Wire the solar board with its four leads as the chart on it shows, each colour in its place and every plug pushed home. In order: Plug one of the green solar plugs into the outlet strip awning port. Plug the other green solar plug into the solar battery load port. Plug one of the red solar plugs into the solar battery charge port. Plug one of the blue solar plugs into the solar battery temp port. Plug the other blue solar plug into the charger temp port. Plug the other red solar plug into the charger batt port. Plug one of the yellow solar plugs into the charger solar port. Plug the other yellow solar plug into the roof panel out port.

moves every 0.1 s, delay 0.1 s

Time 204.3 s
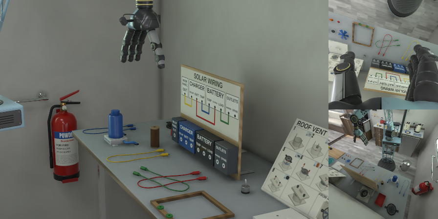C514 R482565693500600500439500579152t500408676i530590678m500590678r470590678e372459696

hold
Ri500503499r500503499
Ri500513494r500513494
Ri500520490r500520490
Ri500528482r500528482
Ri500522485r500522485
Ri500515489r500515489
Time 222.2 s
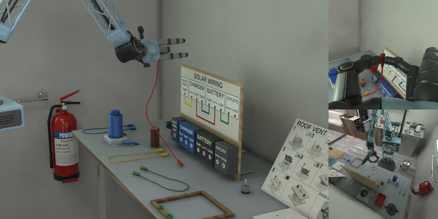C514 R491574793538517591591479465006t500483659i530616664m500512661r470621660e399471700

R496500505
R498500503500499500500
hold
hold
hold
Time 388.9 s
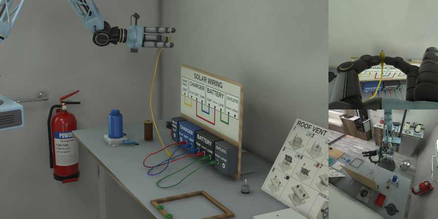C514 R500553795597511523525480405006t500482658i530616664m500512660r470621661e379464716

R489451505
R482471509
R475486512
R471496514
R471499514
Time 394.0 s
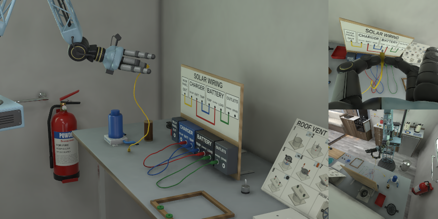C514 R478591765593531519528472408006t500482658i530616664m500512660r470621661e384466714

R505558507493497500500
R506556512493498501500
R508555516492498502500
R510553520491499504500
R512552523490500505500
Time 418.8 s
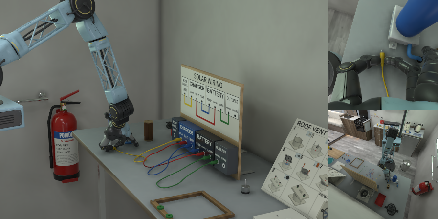C514 R438688815480581555582483554006t500482658i530605671m500512660r470607670e410524772

Rt500507496i500491504m500491495
Ri500493504m500489494r500496502
Rt500508495m500488493r500495502
Rt500509495m500486492r500495503
Rt500510494i500498501m500485491r500494503
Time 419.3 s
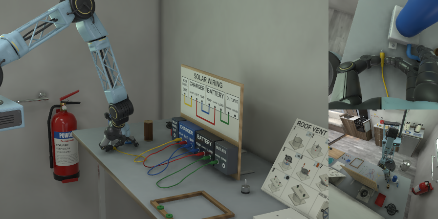C514 R438688815481581556582483554006t500482658i530596676m500512660r470605671e410524772

Rr500493504
Rr500494503
Ri500509495r500509494
hold
Ri500509495r500509494
Ri500509495r500509494
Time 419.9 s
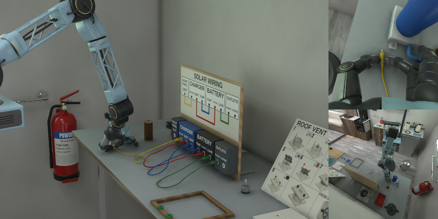C514 R438688815481581555582483554006t500482659i530602673m500512660r470611668e410524772

Ri500509495r500508494
Ri500509494r500508494
Ri500509494r500507494
Ri500509494
hold
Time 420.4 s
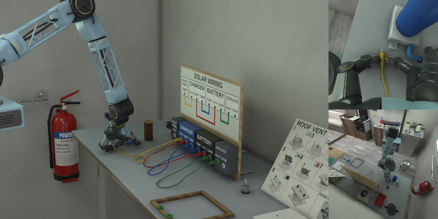C514 R438688815480581555582483554006t500482659i530614665m500512660r470622659e410524772

hold
R503492496
R506483492502502501500
R512476489507506502500e508486483
R516476487512509503500
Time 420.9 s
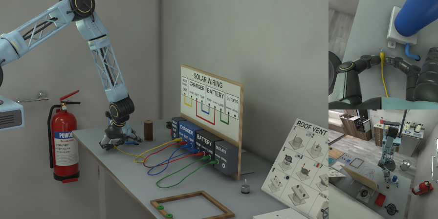C514 R440684813481580557584483552006t500482659i530619662m500512660r470624658e412520768

R520478487517512503500
R522481488520515503500
R523484489522518502500
R523487492522519499500
R523489494519521496500
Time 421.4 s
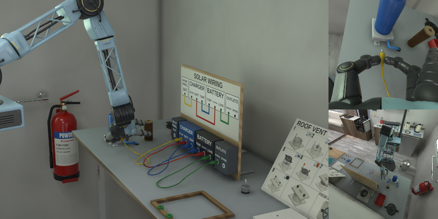C514 R451673808496557582594475523006t500482659i530619662m500512660r470624658e426522753

R523491496515524494500e513513492
R522492498510526493500e503508503
R521493500505527492500e497504508
R520495501501527492500e498499503
R519496502498527494500e500498497
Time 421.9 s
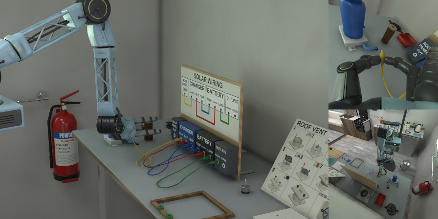C514 R464668807537540584590463477006t500482659i530619662m500512660r470624658e428525752

R518497503496526495500e499496498
R517498505494525496500e490496511
R516499506493525498500
R516499507492524499500
R516499506492523499500
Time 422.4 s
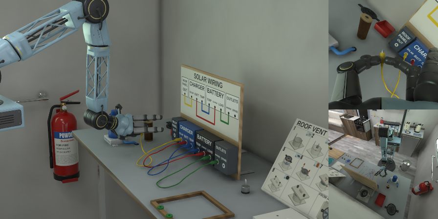C514 R474667808571542556570454445006t500482658i530619662m500511660r470624658e423523757

R517500506491523501500
R516502507490522502500
R516503509489521504500
R516504509489519505500e485502517
R517504509489519507500e498507507
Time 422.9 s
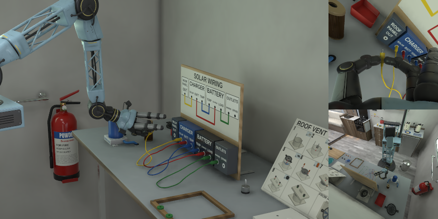C514 R484668810584550520548445432006t500482658i530619662m500511660r470624658e412522769

R518506508489518508500e510513499
R519507509490518508500e519520494
R518508509491515508500e518523496
R516508507493512507500e512521500
R512506506496508505500
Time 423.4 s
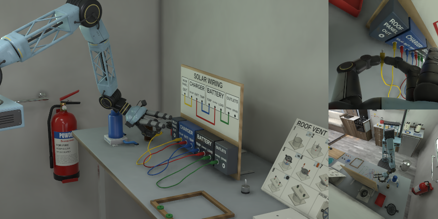C514 R493672814578561486535438430006t500482659i530619662m500511660r470624658e419531768

R510505505497505503500
R508505503498503502500
R506504502
hold
hold
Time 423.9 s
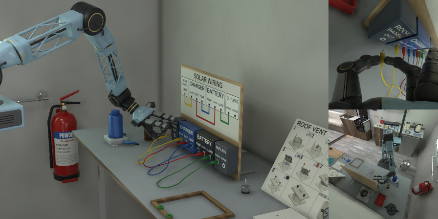C514 R497674816574563477533437430006t500482659i530619662m500511660r470624658e421536768

hold
R503500501499502503500
R506500502498504506500
R509500504497505507500
R510500505497505506500
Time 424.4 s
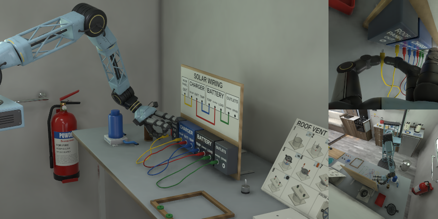C514 R499675816569567473534437430006t500482659i530619662m500511660r470624658e423538767

R510499505498503504500
R510499503499502502500
R509500503
R507500504
R506500503
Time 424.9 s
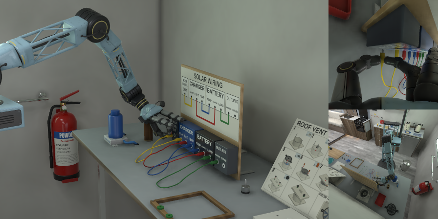C514 R503675819565569469533437430006t500482659i530619662m500511660r470624658e425543767

R506499502
R507499503
R507499503
R506500502
hold
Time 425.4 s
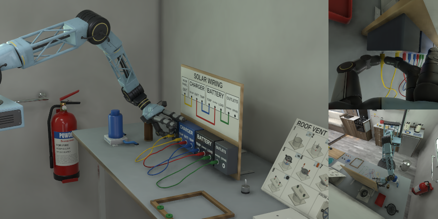C514 R505675820565569469534437430006t500482659i530619662m500511660r470624658e426544767

hold
hold
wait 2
R501499500t500508496i500502498m500489494r500501500
Rt500503499i500501499m500496498
R500499500t500499500i500500501m500501500r500499500
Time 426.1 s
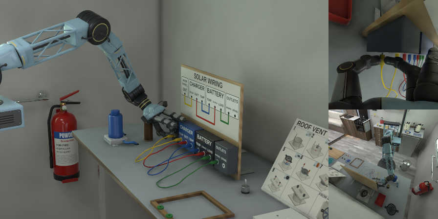C514 R506675820565569469534437430006t500482659i530620661m500511660r470625657e426545767

Rr500499500
Rt500498500i500499501m500502500r500502498
Rm500502500
Rt500497500i500502498m500505500r500505496
Rt500494500i500504497m500508500r500505496
